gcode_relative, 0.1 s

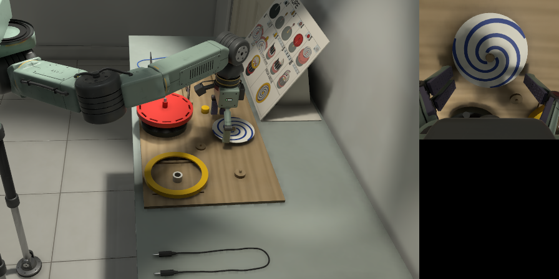R 772 -82 29, 0 0 -100, -1 -100 0, 120. Base. Camera 510 -1135 826, 17 77 -61, 99 -15 9

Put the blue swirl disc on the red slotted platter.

G91 G1 X1.4 Y-0.6 Z-3.3
